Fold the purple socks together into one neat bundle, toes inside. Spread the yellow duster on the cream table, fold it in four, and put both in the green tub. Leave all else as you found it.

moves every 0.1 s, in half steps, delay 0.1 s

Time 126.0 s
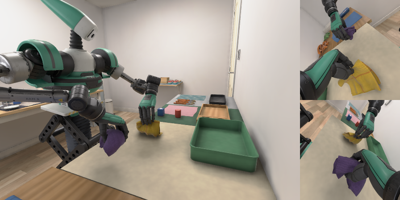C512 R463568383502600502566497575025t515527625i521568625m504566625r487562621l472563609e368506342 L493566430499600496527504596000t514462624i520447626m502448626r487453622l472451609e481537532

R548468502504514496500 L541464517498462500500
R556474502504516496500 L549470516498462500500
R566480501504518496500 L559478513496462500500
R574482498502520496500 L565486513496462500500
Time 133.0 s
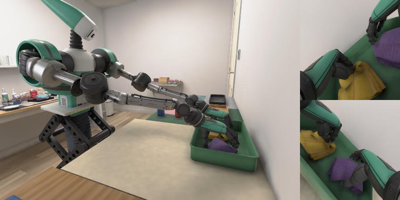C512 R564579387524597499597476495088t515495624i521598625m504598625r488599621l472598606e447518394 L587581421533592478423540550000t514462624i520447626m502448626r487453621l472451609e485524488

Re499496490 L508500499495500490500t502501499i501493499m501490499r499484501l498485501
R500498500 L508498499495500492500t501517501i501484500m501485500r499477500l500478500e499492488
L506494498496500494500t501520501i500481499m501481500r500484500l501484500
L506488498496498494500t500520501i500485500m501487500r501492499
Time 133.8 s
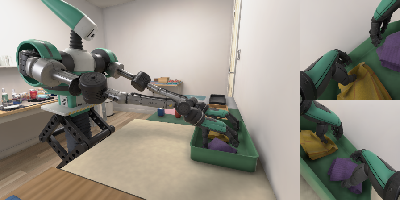C512 R563578387524597499597476495088t515495624i521598625m504598625r488599621l472598606e447518392 L590579420541587473427550547042t515484624i521427625m505427626r487427622l472425609e485523486

R500498500t500497500i500503500m500503500r500503500l500503498 L502490498t500503501i500495500m499496500r500495500l500495500
R500490500 L500488500t500499501
R500478500 L500482500502500502500t500497501
R498464500 L502472500504500506500i500499500
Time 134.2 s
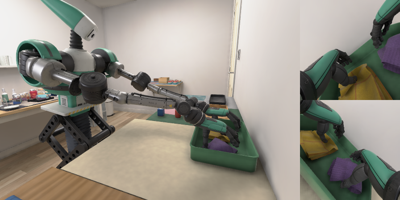C512 R564578387524597499597476495093t515492624i521601625m504601625r488601621l473597606e447518392 L591577419543586472428551547049t515488624i521423625m504424626r488423622l472421609e485524486

R498450500 L502460500507500509500
R498442498 L502454500507500509500
R500442500 L502456500507500509500
R500456500 L502466500505500508500
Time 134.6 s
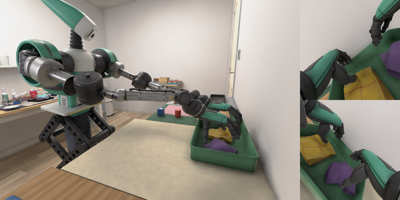C512 R564569387524597499597476495094t515492624i521601625m504601625r488602621l473597606e445516386 L591570419538589476425545549047t515484625i521422625m504423626r488422622l472420609e486523489

R500472500 L502476498502500506500
R498486500 L500490500
hold
hold
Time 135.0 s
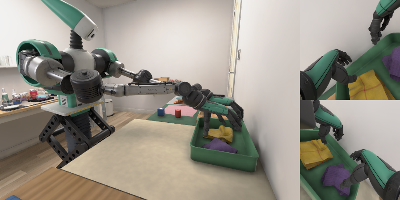C512 R564562387524597499597476495094t515492624i521601625m504601625r488602621l473597606e444514383 L592565419534591478424541550047t515484625i521422625m504423626r488422622l472420609e487520489

R500500500
hold
hold
hold
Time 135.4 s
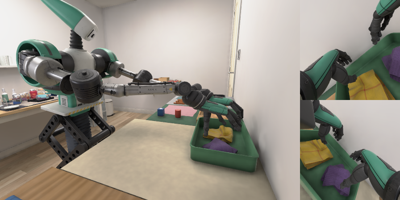C512 R563562387524597499597476495094t515492624i521601625m504601625r488602621l473598606e444514383 L591565419534591478423541550047t515484625i521422625m504423626r488422622l472420609e487520489

L500498500
hold
hold
L500498500
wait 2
R488492501500502502500 L498500504t500495500i500505500m500506500r500505500l500505500
R476482502500504502500 L496502506502500502500
R456468499500506502500 L495504512502498502500t500495500i500505500m500506500r500505500l500505500e504508520
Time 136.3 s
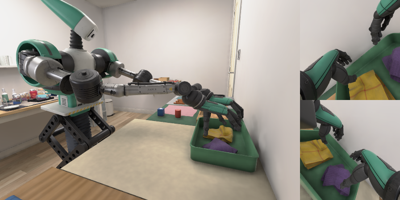C512 R563562387524597499597476494094t515492624i521601625m504601625r488602621l473598606e444515382 L592565419534591477424541550045t515483625i521423625m504424626r488423622l472421609e487520489

R438458501500508504500 L493502513502496502500t500495500i500505500m500506500r500505500l500505500
R424456498500508506500 L489506519502496504500t500495500i500505500m500506500r500506500l500505500
R416460499500508506500e446496432 L489506519502496504500t500495500i500505500m500506500r500505500l500505500
R411470495500506506500 L492508521502496504500t500495500i500505500m500506500r500506500l500505500
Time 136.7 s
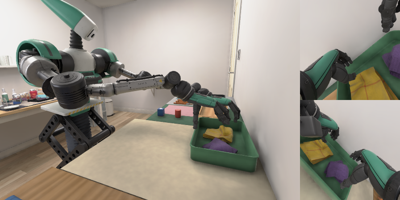C512 R551554387522598497597478489094t515492624i521601625m504601625r488602621l473598606e435516369 L590566422533592480422539549030t515477625i521430625m504433626r488430622l472428609e488523493

R407478493502506506500 L493510517502496506500t500495500i500505500m500506500r500506500l500505500
R403488492502504506500 L493512517502496506500t500495500i500505500m500506500r500506500l500505500
R401490490500504506500 L493510515502496504500t500495500i500505500m500506500r500506500l500505500
R401490490500504506500 L491512517502496504500t500495500i500505500r500506500l500505500
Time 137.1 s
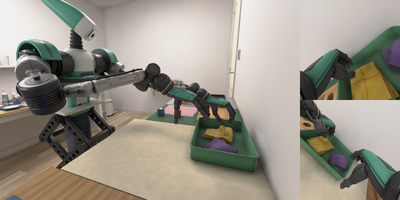C512 R532550386519598497597481485094t515492624i521601625m504601625r488602621l473598606e422516357 L589568426530594482419535547018t515471625i521437626m504440626r488438622l472434609e488526497

R403490492501504508500e433488459 L491512517502494504500t500495500i500506500l501505500
R413492493501504508500e439484465 L493514517t500495500l501504500
R425494494 L493516513502496502500t500493498i500504499m500502499
R447498494502502504500 L497520510t500498500i500501500m500500499l500501500
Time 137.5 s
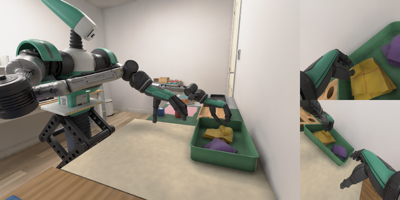C512 R513547384516599497597484482094t515492624i521601625m504601625r488602621l473598606e408515348 L587571429529595485417533545006t515465625i521443626m504444626r488444622l473441609e487528500

R470496496 L500522504
R486498499 L504526502m500499500
R496500500500500502500 L508524497498500498500
L514520497496500494500
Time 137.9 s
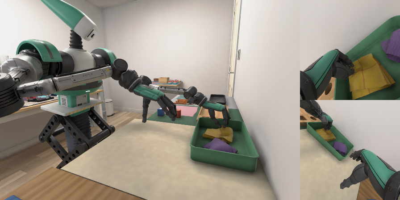C512 R505547384514599497597486481094t515492624i521601625m504601625r488602621l473598606e401514346 L587576431528595486416532544004t515463625i521444626m504444625r488444622l473442609e486529500

L514518497t500499500
L512516495498500496500
L510514495
L506512498500500498500
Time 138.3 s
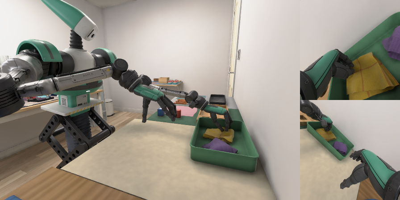C512 R505547384514599497597486481094t515492624i521601625m504601625r488602621l473598606e401514346 L590580430531594484417535543003t515462625i521444626m504444625r488444622l473442609e486528495

L504504500
L500496502
L498482500
L496464502
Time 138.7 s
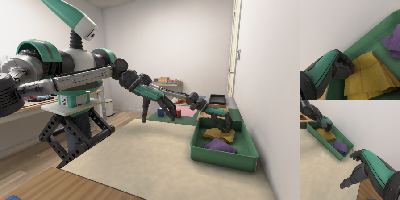C512 R505547384514599497597486481094t515492624i521601625m504601625r488602621l473598606e402514346 L591581430532593484417536543003t516462625i521444626m504444625r488444622l473442609e486526493

L492448503502502502500
L486438505502504506500
L480436506505504508500
L482448505505504508500
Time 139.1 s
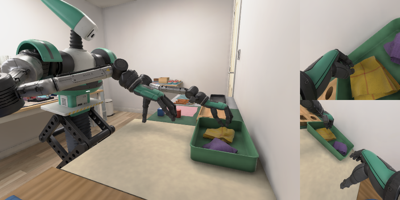C512 R505547384514599498597486481094t515492624i521601625m504601625r488602621l473598606e402514346 L589571430530594484417534545003t516462625i521444626m504444625r488444622l473442609e487528499

L488464503502504506500
L494482502502502504500
hold
L500498500
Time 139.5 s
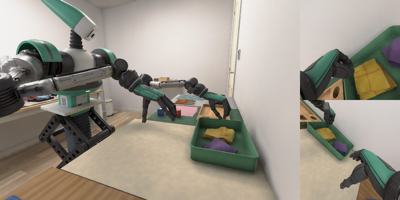C512 R505547384514599498597486481094t515492624i521601625m504601625r488602621l473598606e402514346 L586564431526596486417529547003t516462625i521444626m504444625r488444622l473442609e488527503

hold
L498498500t499503500i500498500m500498501r500498500l500498500
L489492507t499508500i500492500m500492501r500492500l500493500
L477482516500502502500t500513500i500487500m500488500r500489500l500489500e501508536
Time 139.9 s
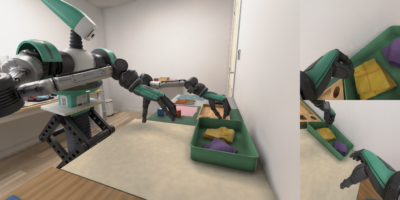C512 R505547384514599498597486481094t515492624i521601625m504601625r488602621l473598606e402514346 L586563431526596486417529547006t515463625i521443626m504443625r488443622l473440609e488527503

L458470527502504506500t500516500i500485500m501489500r500486500l500484500e500512556
L441460535503504508500t500518500i500483500m500487500r500484500l499483500e497514566
L425460544505504510500t500518499i500482499m500486500r500482500l500482500
L420460550505504510500t500517500i500483500m500481500r500486500l500484498
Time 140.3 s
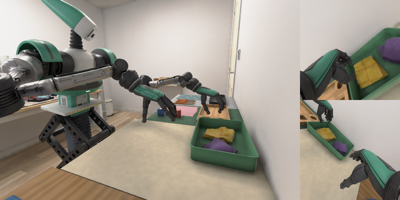C512 R505547384514599498597486481094t515492624i521601625m504601625r488602621l473598606e402514346 L576557436522597487417526549043t515483625i521423626m504427626r488424622l472420610e488530513

L414470555505504510500i500489500m500485500r500488500
L412478557505504508500t500506500
L410482557505504508500
L410484557503502508500
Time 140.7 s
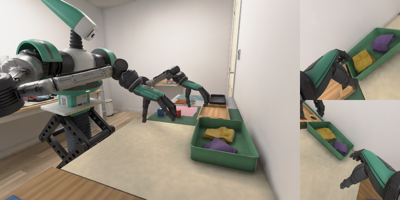C512 R505547384514599498597486481094t515492624i521601625m504601625r488602621l473598606e401514346 L558551448517598490417520552072t515497625i521410626m504410626r488410622l472408608e484533530

L414484555503502508500
L424486550505504508500e475486568
L443490537
L462494525
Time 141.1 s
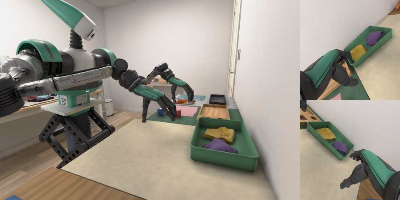C512 R505547384514599498597486481094t515492624i521601625m504601625r488602621l473598606e401514346 L541548458513599491417516554072t515497625i521409626m504410626r488409622l472408608e478532545

L481498512
hold
hold
L500498500
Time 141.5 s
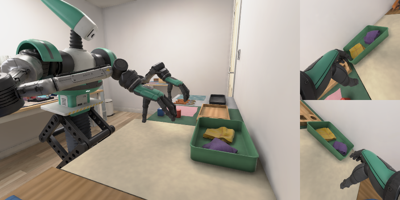C512 R505547384514599498597486481094t515492624i521601625m504601625r488602621l473598606e401514346 L538547460512599492417515554072t515497625i521409626m504410626r488409622l472408608e476531550

hold
hold
hold
hold
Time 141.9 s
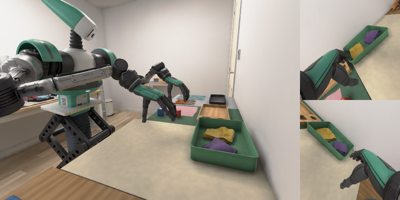C512 R505547384514599497597486481094t515492624i521601625m504601625r488602621l473598606e402513346 L538547460512599492417515554072t515497625i521409626m504410626r488409622l472408608e476531550

hold
hold
hold
hold
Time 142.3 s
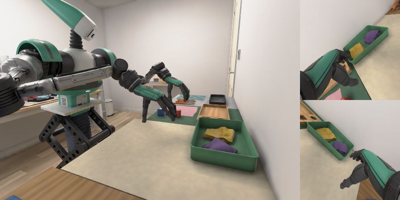C512 R505547384514599497597486481094t515492624i521601625m504601625r488602621l473598606e402513346 L538547460512599492417515554072t515497625i521409626m504410626r488409622l472408608e476531550

done
